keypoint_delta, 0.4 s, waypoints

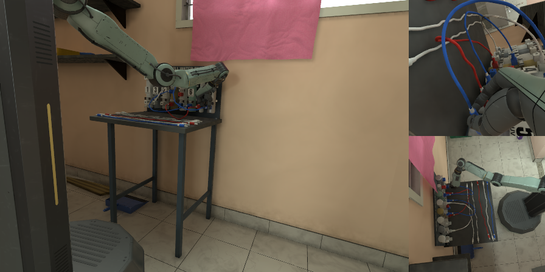R 16 86 1348, 24 83 51, -90 0 43, 0, tips 20 42 148, 22 69 150, 8 54 76, -13 51 67. Base. Camera 887, 1 20 98, 100 -5 0

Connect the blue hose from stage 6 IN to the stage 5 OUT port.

R505499508495499501503499498t503517494i502484494m500499500r500500500 B500500500
